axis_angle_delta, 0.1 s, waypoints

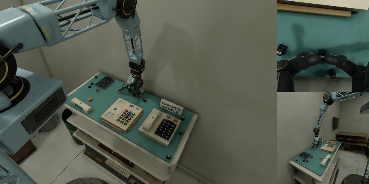R 755 -111 31, 0 6 -100, 14 99 5, 6, tips 0 -16 158, 30 118 163, 0 13 160, -30 116 164. Base. Camera -98 -452 896, 69 25 -68, 37 -93 3

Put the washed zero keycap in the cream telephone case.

position: -5.0 -0.5 2.3; rotation: 0.00 0.00 -1.00 16.7; gripper: 0.0; thumb: 0.0 0.1 -0.1; index: 0.0 0.2 -0.1; middle: 0.0 -0.3 -0.1; ring: 0.0 0.0 0.0
base: 0.0 0.0 0.0
